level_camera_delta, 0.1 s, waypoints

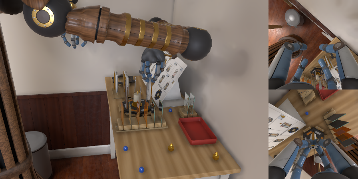R 110 488 1137, 0 100 1, -92 0 -39, 18, tips 0 -12 178, 11 0 178, 1 26 178, -26 0 178. L -369 394 1458, 1 100 0, -4 0 100, 66, tips 0 43 179, 42 0 179, 0 -42 179, -42 0 179. Camera 694, 1 44 90, 100 -3 0

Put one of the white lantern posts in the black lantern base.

R500545499501500500484t499515491i482498489m493474485r528504483 L500500500500501500501t500500500i500500500m500500500r500500500
